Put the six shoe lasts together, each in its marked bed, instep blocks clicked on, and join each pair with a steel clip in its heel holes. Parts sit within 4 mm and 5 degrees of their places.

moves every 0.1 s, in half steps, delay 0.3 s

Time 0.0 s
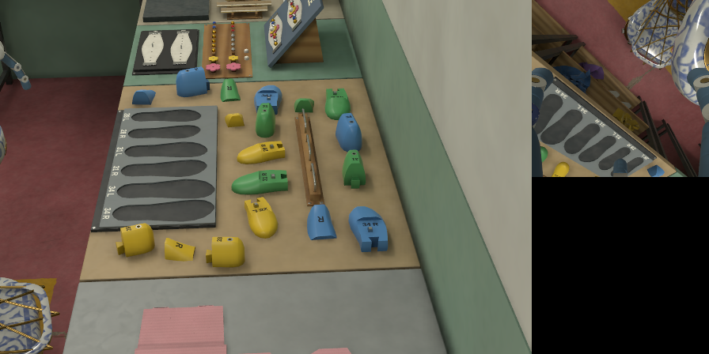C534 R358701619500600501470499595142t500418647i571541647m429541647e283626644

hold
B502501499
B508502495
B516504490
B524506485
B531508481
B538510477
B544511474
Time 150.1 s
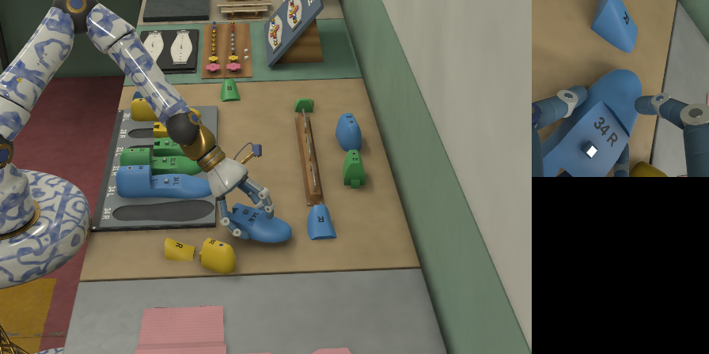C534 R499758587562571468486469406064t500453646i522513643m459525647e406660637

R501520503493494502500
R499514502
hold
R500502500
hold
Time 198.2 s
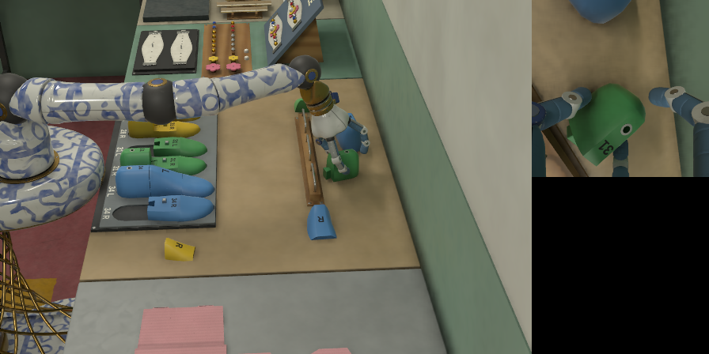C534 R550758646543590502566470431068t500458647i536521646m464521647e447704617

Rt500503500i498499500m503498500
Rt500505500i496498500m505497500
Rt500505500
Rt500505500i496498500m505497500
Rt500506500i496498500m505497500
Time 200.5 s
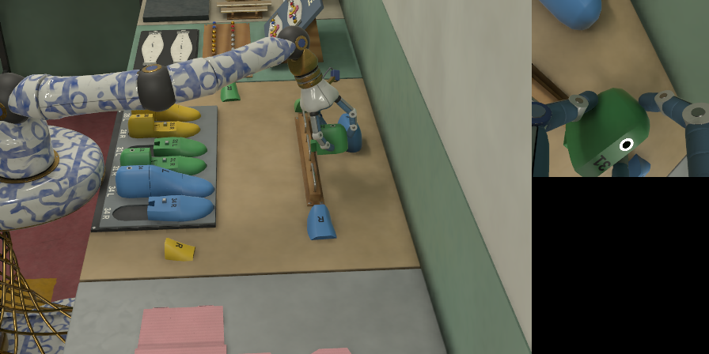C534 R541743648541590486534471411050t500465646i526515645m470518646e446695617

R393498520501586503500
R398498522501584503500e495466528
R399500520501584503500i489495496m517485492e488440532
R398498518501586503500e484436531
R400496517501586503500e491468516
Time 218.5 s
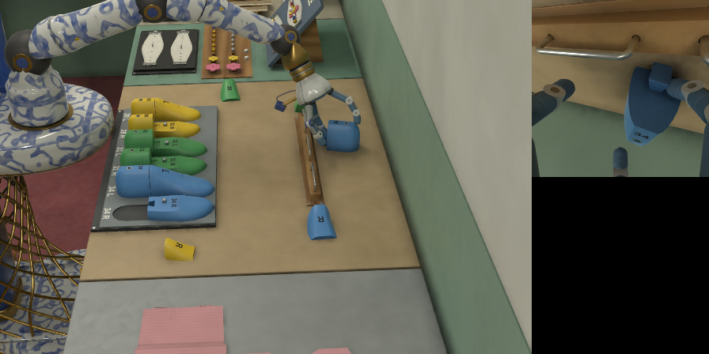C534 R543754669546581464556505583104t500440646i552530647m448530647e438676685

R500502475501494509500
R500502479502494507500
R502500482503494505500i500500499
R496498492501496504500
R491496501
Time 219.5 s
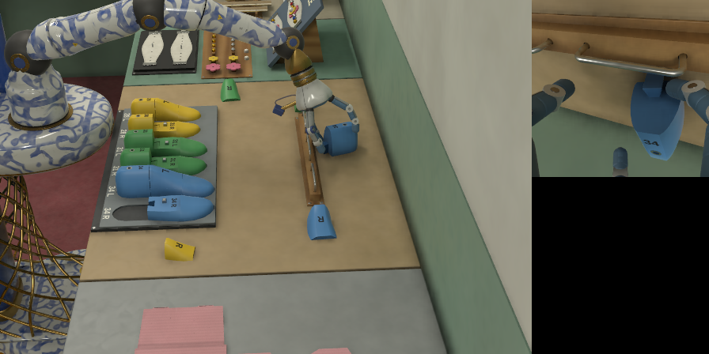C534 R541754662540586470548508587104t500440646i552530647m448530647e438677677

R500466500t500503500i498499500m503498500
R500448500t500508500i493496500m507496500
R501438503503498499500t500512500i490494500m511494500
R515438517511484497500i490494500m510494500
R529452534522470497500t500506500i496498500m504497500
R540482544529460495500t500504500i496498500m504498500
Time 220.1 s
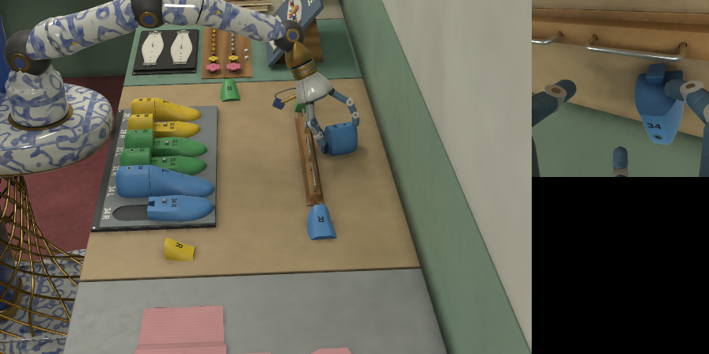C534 R541748662540586470548508587099t500443646i550529647m450529647e437675677

R540512546528460492500t500501500i497498500m503498500
R528530532521470492500t500506499i490494498m510494498
R514532515513484494500t500502500i498499500m502499500
R503522503506494495500t500500501i501501500m499501500
Rt500498501
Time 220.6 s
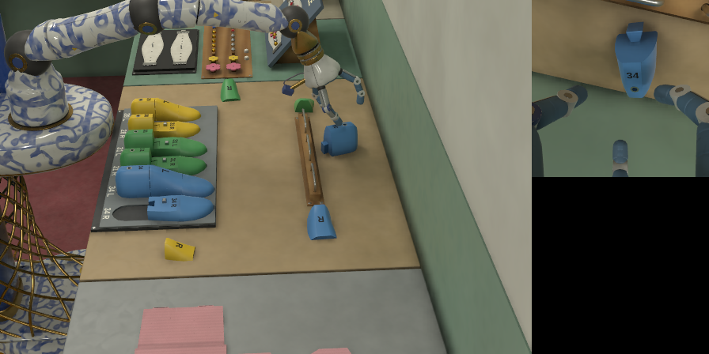C534 R548740672548588496525491596077t500454646i540523647m460523647e438678671

R500500500t500499500
hold
R499504502
R501520503500498500500
R501540503
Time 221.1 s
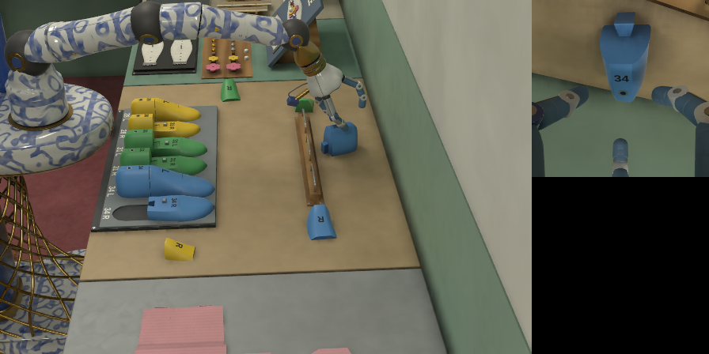C534 R550744674550586504517485597074t500455647i539523646m462522646e438681668

R502554501
R500558500
R499554502e504528489
R497542501e504522489
R500522500e501512496
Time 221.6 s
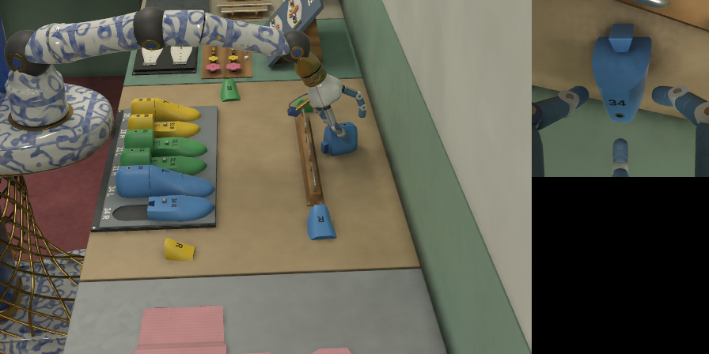C534 R551753674550586505517485597074t500455647i539523646m461522646e439685668

R501506498e500504500
hold
Rt500503500i498498500m502499500
Rt500505500i496497500m504498500
Rt500505500
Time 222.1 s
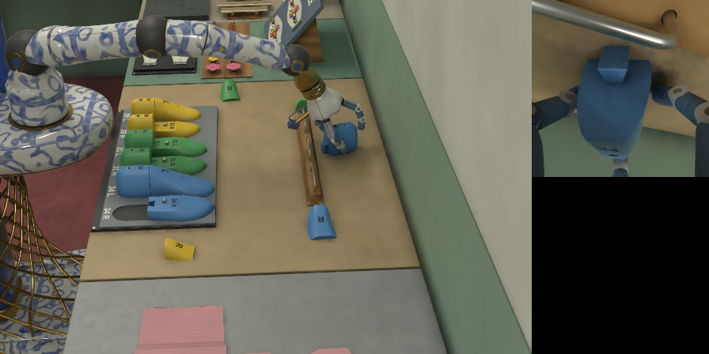C534 R551760674550586505517485597074t500455647i539523646m461522646e440689666

Rt500505500i496498500m504498500
Rt500505500i496498500m504497500
Rt500499500i499500500
Rt500503499i496497499m503498499
Rt500510497i488492496m511494497
Rt500517495i480488493m519490494
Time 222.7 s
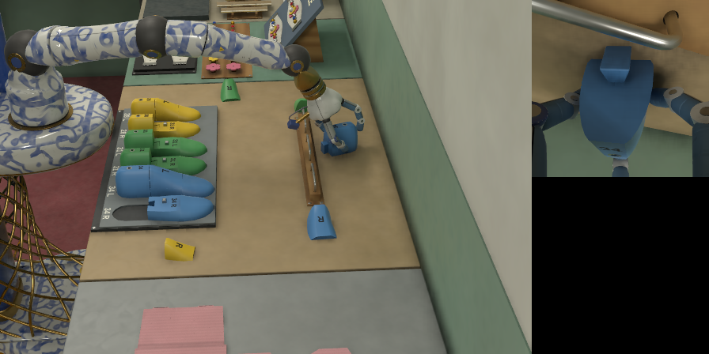C534 R551760674550586505517485597064t500460647i535520647m465520646e440689666

Rt500518495i479487493m520489493
Rm519489494
Ri481487494m518490494
hold
hold
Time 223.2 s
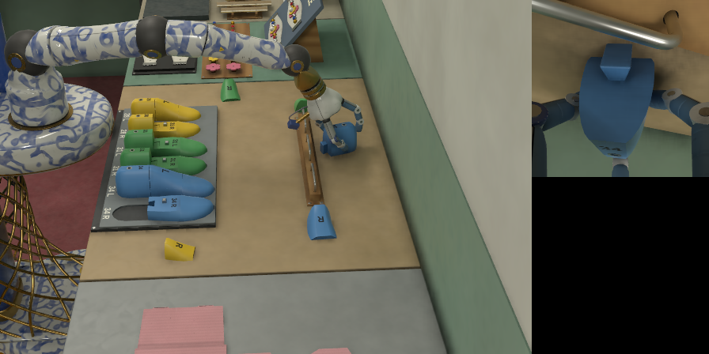C534 R551760674550586505517485597059t500462646i532520646m469518646e440689666

R498478499500504500500
R496454499500512500500
R483422493501530498500i483485493m514492495
R463404484502546501500i484484493m507496498
R433410468502562501500
R408436452501572503500t500516495i485482493m504496499
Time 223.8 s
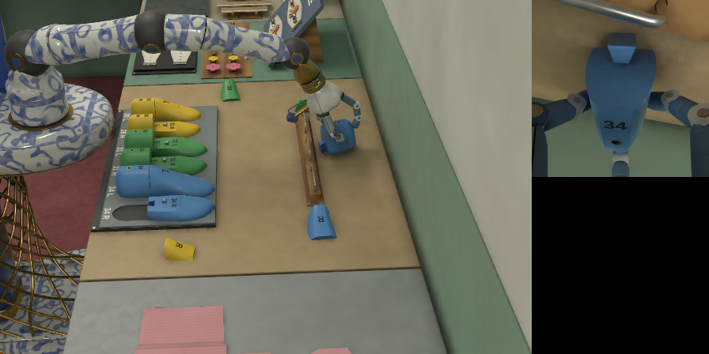C534 R550755674550586502523485596050t500463646i529520646m477514643e439686667

R393464441499580502500
R390486438501586504500i486481493m505496498
R389496440501588504500
R395500441501586504500i487480492
R399500443499588504500
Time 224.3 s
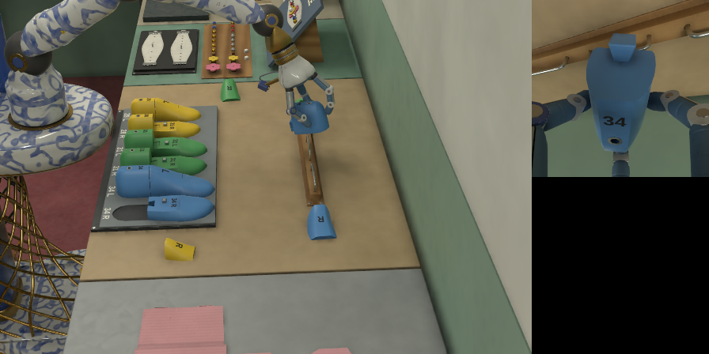C534 R529738662543586474574483566051t500463646i530520646m477514644e427658674

R402500444501588504500t500516496i486480492m503496499
R404500444501588504500
R405500442501588504500
R405500442499588504500i486481492m501497500
R405500442501586504500
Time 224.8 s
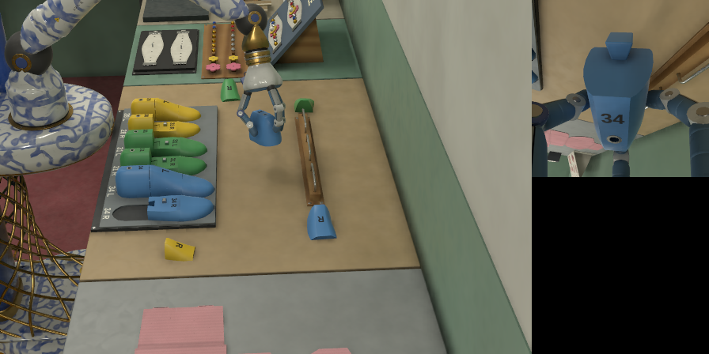C534 R501738646512587453599484494051t500462646i531518646m478514644e421649682

R401500441501588503500
R402500439501588503500
R400500437501586503500t501517495i485481492m500498500
R395502433501588503500
R390502431501586503500e487502441
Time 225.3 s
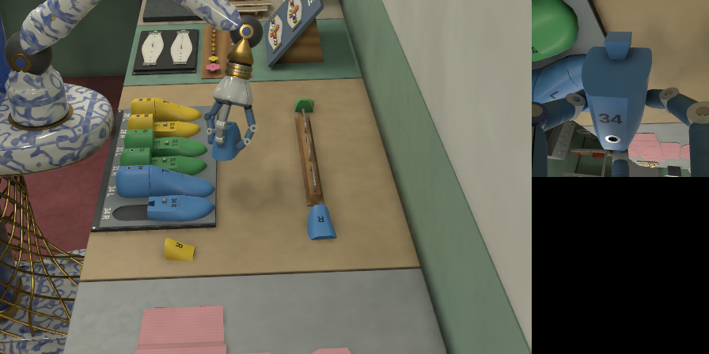C534 R475738632474588459566485427051t500462646i532517646m477513644e421649679

R386500430501584503500
R383502427501580503500
R384508429501574503500t501517495m499497500
R393524434501562503500
R410540446502546501500
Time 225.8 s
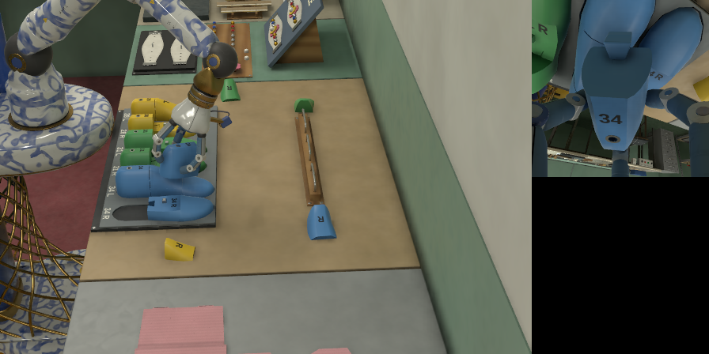C534 R446739616452587490496486401051t500462646i532517646m477513645e418649667

R441546467500526500500t501518495i484482492m500498500
R471542485
R492526498
Rt501517495i485482493
R500502500500500500500
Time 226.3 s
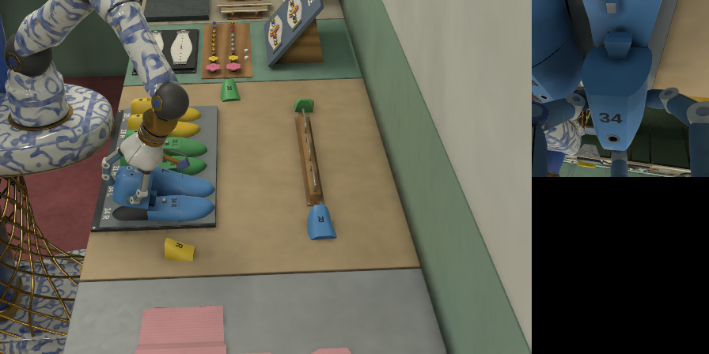C534 R424747604452587512456487411052t500462646i532517646m475512645e414652653

R502500501m503499498
R500500500
R497498501498498499500
R495498503497496497500
R494496505t501518494m503499499
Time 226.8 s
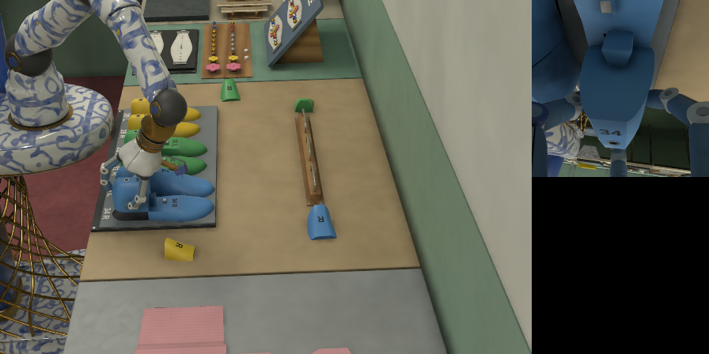C534 R423750603452587511456487411053t500462646i532517646m473513645e414653653

R494498505499498497500
R497500501i484481492
R498502499t501517495i485482492
R500504500
R500506500
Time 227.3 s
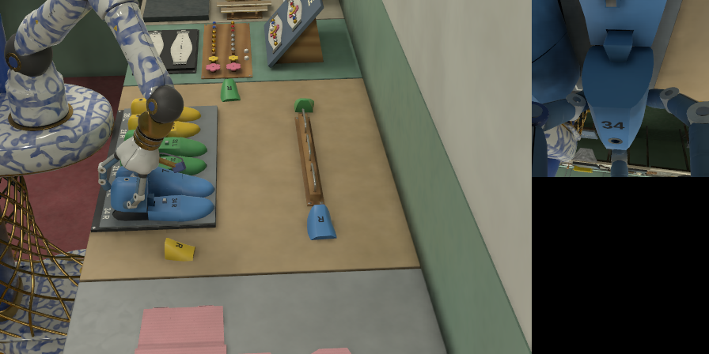C534 R422750604454588508457486411052t500463646i532517646m475513645e413651654

R500508500
R500508500
R500506500t501517495i484481492m502499500
hold
hold
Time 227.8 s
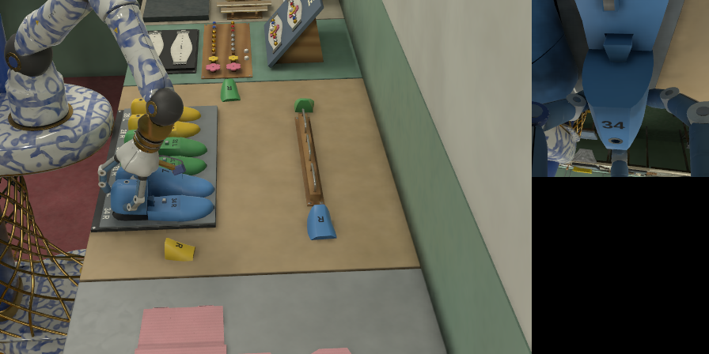C534 R422752604454588509457486411052t500463646i532517646m475513645e413651654

hold
R499502504498502493500
R497508503497502484500
R497510503497502484500
R497510501497502489500
R499510502498502493500
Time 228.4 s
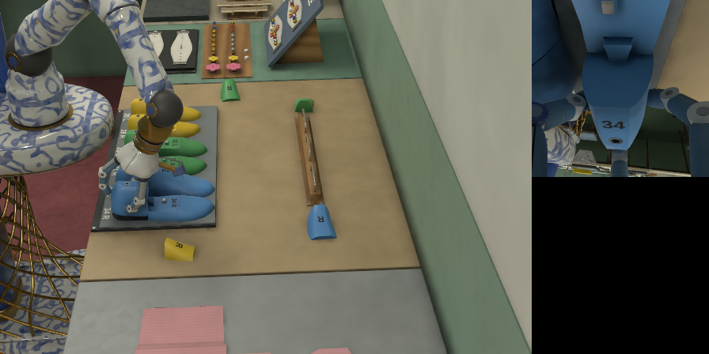C534 R422753604455589508457486411052t500463646i532517646m475513645e413651654

R500510500
R500508500
R502506501
R500502500
R500500500
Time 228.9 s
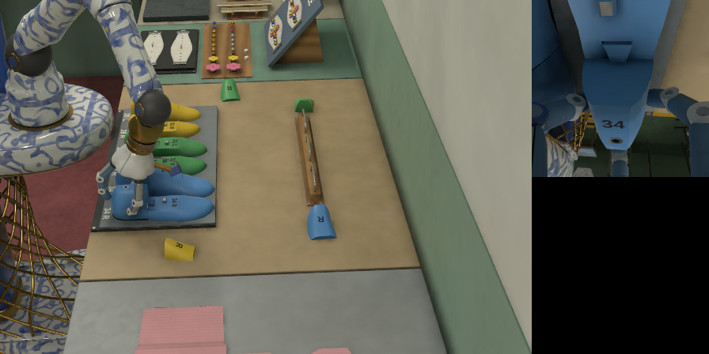C534 R422756605463593507454488412052t500463646i532517646m475513645e411649654

hold
hold
R500500500t500508498i491491497m501500500
Rt500499500i499500500m501500500
Ri501500500m499500500
Rt500499500i501500500m498501500
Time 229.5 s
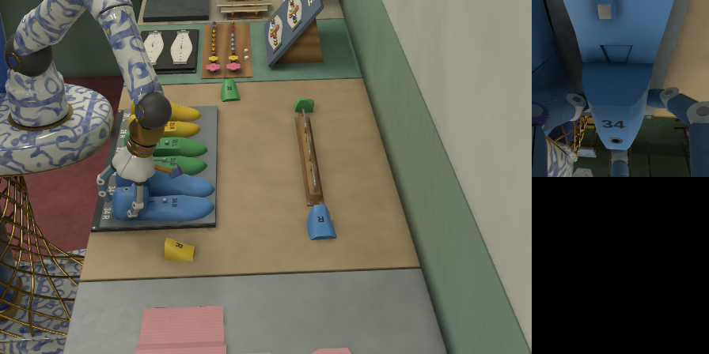C534 R422757605463593507454488412052t500463646i532517646m475514645e411649654

Rt500499500i502500500m497501500
Rt500498500i502501500m497502500
Rt500493500i505503500m490506501
Rm490506501
Rt500497500i503502500m492506501
Rt500501500i501501500
R500488500
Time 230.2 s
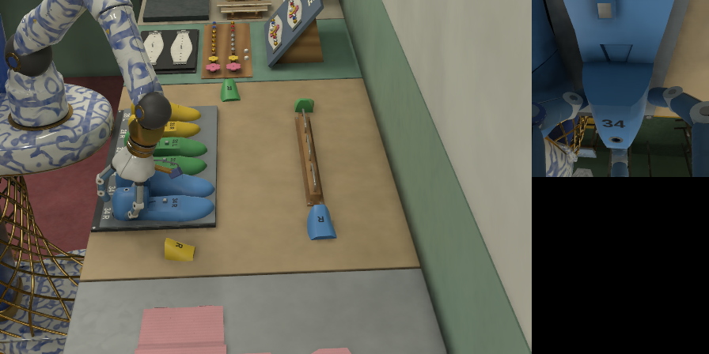C534 R422757604463593507454488412062t500458646i536520647m470516645e411649654

R500468500m499501500
R501442503503496499500
R506416508508490496500
R524412529511484493500
R550432562514478490500
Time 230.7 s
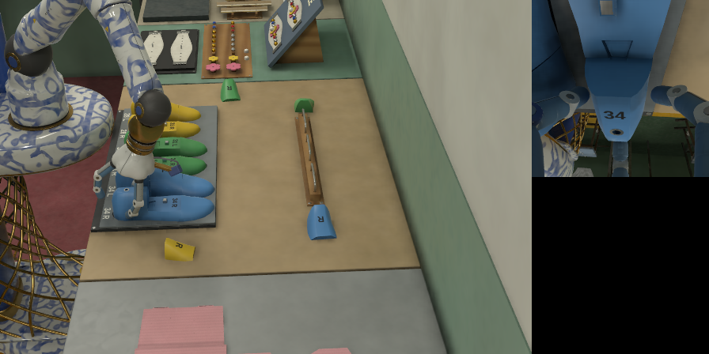C534 R422754604463593507454488412072t500456646i539522647m463522646e410648655

R573460588516472488500
R580484599519468487500
R582498599519466485500
R583502602520464483500
R584500604519462481500
